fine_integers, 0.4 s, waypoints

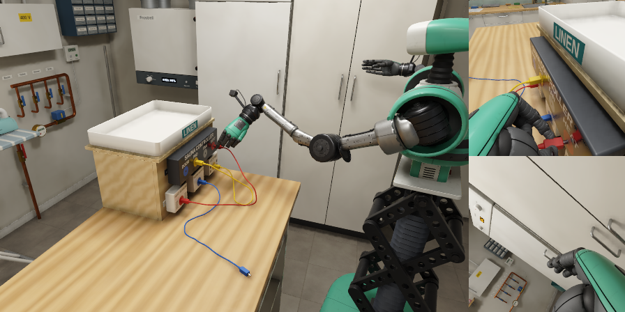R 309 -506 1283, 85 53 -2, 53 -85 -2, 96, tips 15 -12 123, 21 106 124, 4 106 125, -13 107 122, -28 104 102. L 685 241 1039, 56 12 -82, 20 -98 0, 1, tips 13 -35 123, 16 -56 125, 7 -45 63, -10 -43 56, -22 -42 51. Base. Camera 35 1210 1540, 47 -78 -43, -85 -52 1
30876,-50638,128271,-19184,-5348,-18793,9600,1495,-1203,12306,2111,10566,12424,395,10634,12532,-1255,10669,12162,-2813,10437,10222,68512,24145,103859,-29268,-2991,-9117,71,1342,-3483,12333,1640,-5605,12523,668,-4503,6283,-974,-4278,5607,-2203,-4183,5062,0,0,0

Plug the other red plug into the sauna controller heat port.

31138,-50600,128220,-19204,-5345,-18771,9600,1492,-1200,12307,2112,10562,12425,393,10631,12533,-1256,10666,12164,-2813,10435,10223,68190,24100,103640,-29269,-2965,-9140,51,2241,-6083,11233,2118,-3042,11289,666,-4509,6281,-983,-4297,5605,-2155,-4145,5073,14,5,-2
